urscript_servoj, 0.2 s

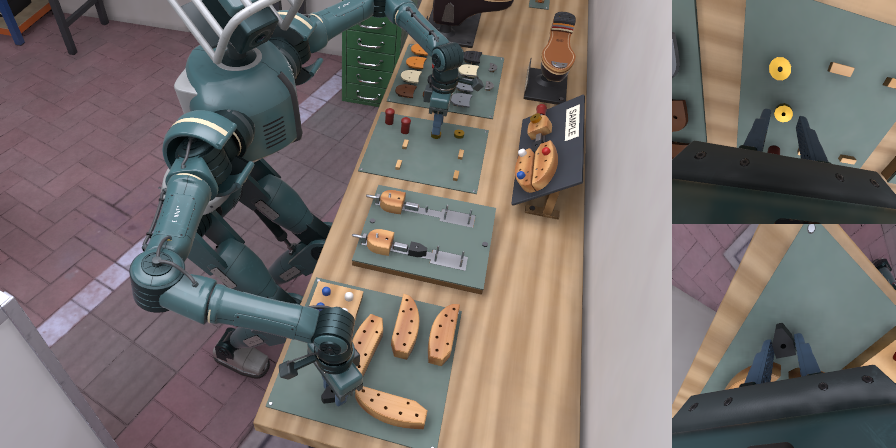R joints 106 79 -114 89 -87 81 -43, 424 -501 15, 0 0 -100, -80 61 0, 30. L joints 98 64 -101 108 92 -85 47, 433 307 42, 0 0 -100, 5 -100 0, 37. Torso joints 262. Base. Camera 605 -991 1058, -23 63 -74, 94 33 -1
servoj([1.8493, 1.3742, -1.9960, 1.5565, -1.5193, 1.4190, -0.7519]) # right
rq_move(186) # right
servoj([1.7141, 1.1187, -1.7589, 1.8893, 1.6089, -1.4911, 0.8152]) # left
rq_move(170) # left
set_torso([0.262])
set_base([0.000, 0.000, 0.0000])

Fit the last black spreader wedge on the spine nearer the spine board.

rq_move(221) # right
set_base([0.000, 0.000, 0.0002])
